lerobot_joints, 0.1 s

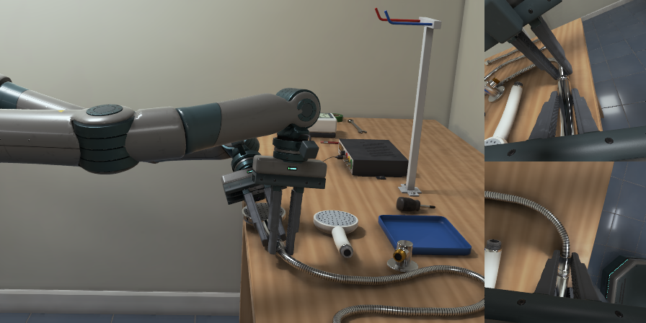R joints 94 30 -86 46 -99 104 108, 771 -401 33, -9 -16 -98, -100 5 8, 21. L joints 71 -19 -38 33 -104 59 -72, 771 -331 25, 12 -86 -50, -96 2 -27, 25. Torso joints 560. Camera 495 -1458 529, 18 94 -29, 98 -17 4
{"right_j1.pos": 94.0, "right_j2.pos": 29.6, "right_j3.pos": -86.1, "right_j4.pos": 46.1, "right_j5.pos": -99.1, "right_j6.pos": 103.8, "right_j7.pos": 108.0, "right_grip.pos": 16, "left_j1.pos": 71.4, "left_j2.pos": -18.9, "left_j3.pos": -38.2, "left_j4.pos": 33.3, "left_j5.pos": -103.9, "left_j6.pos": 59.2, "left_j7.pos": -71.9, "left_grip.pos": 19, "t1.pos": 559.7}

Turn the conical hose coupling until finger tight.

{"right_j1.pos": 94.0, "right_j2.pos": 30.9, "right_j3.pos": -85.8, "right_j4.pos": 49.1, "right_j5.pos": -99.2, "right_j6.pos": 103.0, "right_j7.pos": 109.6, "right_grip.pos": 26, "left_j1.pos": 71.6, "left_j2.pos": -19.0, "left_j3.pos": -38.4, "left_j4.pos": 33.1, "left_j5.pos": -104.1, "left_j6.pos": 59.2, "left_j7.pos": -71.8, "left_grip.pos": 0, "t1.pos": 559.8}
